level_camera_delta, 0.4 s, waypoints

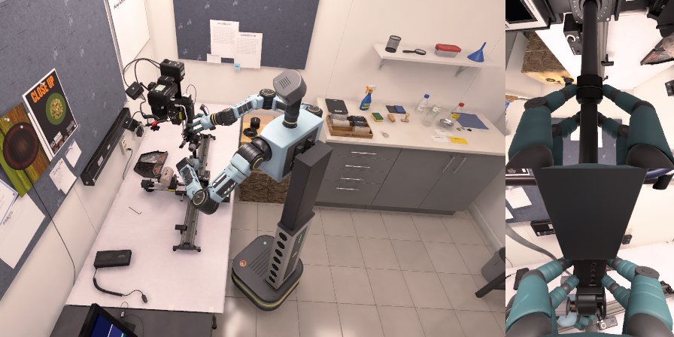R -246 911 1269, -87 45 21, 23 0 97, 32, tips 19 -24 129, 19 25 130, -19 25 130, -19 -24 130. L -238 1185 1276, 10 62 78, -99 0 13, 28, tips 19 21 129, 19 -23 131, -19 -5 126, -19 3 125. Base. Camera 1461, 6 68 73, 100 -8 0

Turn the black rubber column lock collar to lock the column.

R499487500500499502486t500534481i500450464m501450464r500550464 L502499498500531501486t499463479i501553456m500534468r500468471 B500500500
